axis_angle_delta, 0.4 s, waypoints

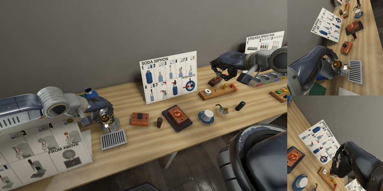R 421 -458 376, 27 -20 -94, 94 27 21, 9, tips 17 29 106, 18 62 108, 6 45 64, -10 42 58, -22 41 52. L 449 54 233, 0 1 -100, -56 83 1, 34, tips 15 -22 124, 24 -71 125, 6 -71 125, -10 -40 66, -21 -39 60. Base. Head -17 49. Camera 107 -25 725, 63 -20 -75, -30 -95 0

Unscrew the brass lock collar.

right position: 0.0 0.1 0.0; gripper: 0.5; thumb: 0.0 0.1 -0.1; index: 0.1 -0.5 -0.2; ring: 0.0 0.0 0.0; little: 0.1 -0.1 0.1
left position: 0.1 0.0 0.1; rotation: -0.01 0.00 -1.00 29.3; gripper: 3.3; thumb: 0.0 0.0 0.0; index: 0.0 0.0 0.0; middle: 0.0 0.1 0.0; ring: 0.0 0.0 0.0; little: 0.0 0.0 0.0
base: 0.0 0.0 0.0
head: 0.1 -0.1
